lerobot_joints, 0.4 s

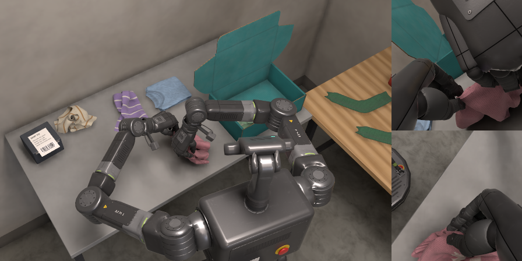R joints 82 15 -78 92 87 -85 -27, 415 22 115, 7 -35 -93, -20 91 -36, 1, tips 14 36 125, 21 50 126, 2 52 126, -13 48 122, -27 49 109. L joints 66 37 -65 88 104 -49 -43, 526 45 116, 8 -35 -93, -23 90 -36, 0, tips 14 -43 125, 22 -54 126, 3 -49 126, -13 -47 122, -28 -49 109. Torso joints 286. Base. Camera -474 423 1560, 54 -26 -80, -38 -92 3
{"right_j1.pos": 81.9, "right_j2.pos": 14.7, "right_j3.pos": -78.0, "right_j4.pos": 92.1, "right_j5.pos": 87.2, "right_j6.pos": -85.2, "right_j7.pos": -26.8, "right_grip.pos": 1, "right_thumb_x.pos": 13.8, "right_thumb_y.pos": 35.5, "right_thumb_z.pos": 125.0, "right_index_x.pos": 21.1, "right_index_y.pos": 50.5, "right_index_z.pos": 125.7, "right_middle_x.pos": 1.9, "right_middle_y.pos": 51.7, "right_middle_z.pos": 125.7, "right_ring_x.pos": -12.8, "right_ring_y.pos": 47.7, "right_ring_z.pos": 122.1, "right_little_x.pos": -27.0, "right_little_y.pos": 48.8, "right_little_z.pos": 109.2, "left_j1.pos": 66.0, "left_j2.pos": 37.3, "left_j3.pos": -64.5, "left_j4.pos": 87.9, "left_j5.pos": 104.1, "left_j6.pos": -49.4, "left_j7.pos": -42.5, "left_grip.pos": 0, "left_thumb_x.pos": 14.4, "left_thumb_y.pos": -42.7, "left_thumb_z.pos": 124.7, "left_index_x.pos": 22.1, "left_index_y.pos": -53.7, "left_index_z.pos": 126.5, "left_middle_x.pos": 3.2, "left_middle_y.pos": -48.9, "left_middle_z.pos": 126.1, "left_ring_x.pos": -13.0, "left_ring_y.pos": -47.0, "left_ring_z.pos": 122.0, "left_little_x.pos": -28.0, "left_little_y.pos": -48.6, "left_little_z.pos": 109.2, "t1.pos": 286.0, "forward.pos": 0.0, "left.pos": 0.0, "turn_left.pos": 0.0}

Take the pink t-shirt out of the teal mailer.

{"right_j1.pos": 81.2, "right_j2.pos": 6.0, "right_j3.pos": -82.3, "right_j4.pos": 86.6, "right_j5.pos": 83.2, "right_j6.pos": -83.9, "right_j7.pos": -23.2, "right_grip.pos": 0, "right_thumb_x.pos": 21.7, "right_thumb_y.pos": 85.4, "right_thumb_z.pos": 95.0, "right_index_x.pos": 18.0, "right_index_y.pos": 22.3, "right_index_z.pos": 110.6, "right_middle_x.pos": 5.2, "right_middle_y.pos": 36.6, "right_middle_z.pos": 117.6, "right_ring_x.pos": -12.7, "right_ring_y.pos": 47.0, "right_ring_z.pos": 121.8, "right_little_x.pos": -27.0, "right_little_y.pos": 48.7, "right_little_z.pos": 109.2, "left_j1.pos": 57.3, "left_j2.pos": 43.3, "left_j3.pos": -58.8, "left_j4.pos": 88.4, "left_j5.pos": 111.4, "left_j6.pos": -49.3, "left_j7.pos": -54.5, "left_grip.pos": 0, "left_thumb_x.pos": 22.2, "left_thumb_y.pos": -88.4, "left_thumb_z.pos": 95.1, "left_index_x.pos": 18.3, "left_index_y.pos": -25.3, "left_index_z.pos": 111.3, "left_middle_x.pos": 5.6, "left_middle_y.pos": -33.1, "left_middle_z.pos": 117.0, "left_ring_x.pos": -13.0, "left_ring_y.pos": -47.7, "left_ring_z.pos": 121.9, "left_little_x.pos": -27.9, "left_little_y.pos": -48.5, "left_little_z.pos": 109.2, "t1.pos": 285.7, "forward.pos": 0.0, "left.pos": -0.1, "turn_left.pos": 0.0}
